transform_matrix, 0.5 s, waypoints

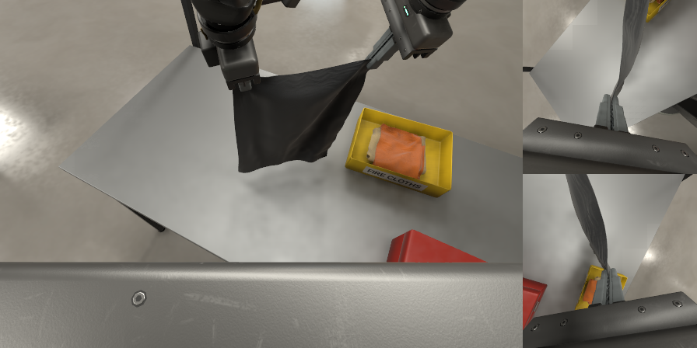R 519 -212 385, 27 18 -95, 93 21 30, 2. L 461 31 384, 32 -7 -95, -93 -21 -30, 2. Base. Head 0 61. Camera 115 0 672, 49 0 -87, 0 -100 0
right matrix: -0.255 0.929 0.269 0.519 0.961 0.213 0.176 -0.212 0.106 0.304 -0.947 0.385; gripper: 0.002
left matrix: 0.184 -0.931 0.316 0.461 -0.975 -0.214 -0.066 0.031 0.129 -0.296 -0.947 0.384; gripper: 0.002
base: 0.000 0.000 0.000
head: 0.001 1.065

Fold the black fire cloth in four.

right matrix: -0.365 0.907 0.208 0.484 0.926 0.330 0.186 -0.185 0.100 0.261 -0.960 0.376; gripper: 0.000
left matrix: 0.306 -0.910 0.282 0.398 -0.945 -0.325 -0.024 0.050 0.113 -0.259 -0.959 0.377; gripper: 0.000
base: 0.000 0.000 0.001
